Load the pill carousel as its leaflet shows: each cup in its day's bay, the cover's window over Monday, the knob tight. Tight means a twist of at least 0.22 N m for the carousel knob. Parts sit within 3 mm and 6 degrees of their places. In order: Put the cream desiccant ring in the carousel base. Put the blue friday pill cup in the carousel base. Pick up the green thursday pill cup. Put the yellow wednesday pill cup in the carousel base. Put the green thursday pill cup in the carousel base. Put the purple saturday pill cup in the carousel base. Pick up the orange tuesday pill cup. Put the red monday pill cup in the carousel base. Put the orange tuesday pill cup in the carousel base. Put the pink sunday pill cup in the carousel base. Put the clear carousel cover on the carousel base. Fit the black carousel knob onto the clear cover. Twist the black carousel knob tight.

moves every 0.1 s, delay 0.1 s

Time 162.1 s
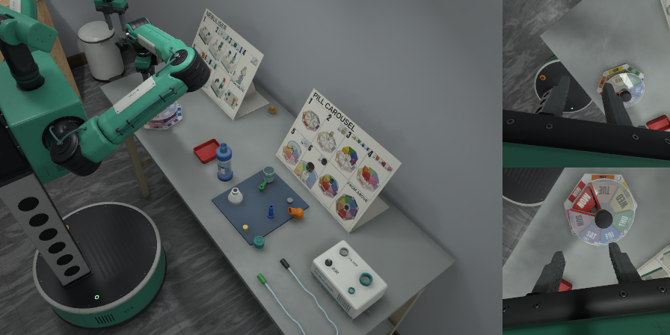C549 R409759579501600500508500600060e458687502 L371736632500600500598500483045e284700656

done
